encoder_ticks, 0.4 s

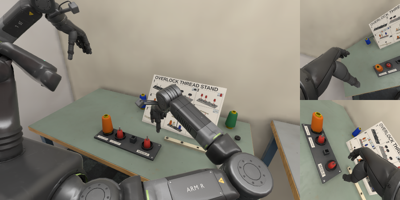R joints 106 62 -71 115 83 -73 25, 523 -213 889, 0 0 -100, 87 50 0, 59, tips 15 10 125, 23 84 125, 6 84 126, -10 40 66, -21 39 59. L joints 149 29 -80 78 -86 104 -129, 517 134 1180, 0 0 -100, -100 0 0, 96, tips 15 12 123, 21 -106 124, 4 -106 125, -13 -107 122, -28 -104 102. Torso joints 124. Base. Camera -48 -371 1333, 84 28 -47, 32 -95 1
3250,2750,1236,3359,2997,1215,2330,59,15,10,125,23,84,125,6,84,126,-10,40,66,-21,39,59,3748,2375,1134,2938,1067,3233,575,96,15,12,123,21,-106,124,4,-106,125,-13,-107,122,-28,-104,102,124,0,0,2048

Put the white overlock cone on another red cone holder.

3251,2903,1233,3300,3107,1241,2116,59,15,10,125,23,84,125,6,83,126,-10,40,66,-21,39,59,3750,2373,1134,2935,1067,3235,574,96,15,12,123,21,-106,124,4,-106,125,-13,-107,122,-28,-104,102,123,0,0,2048
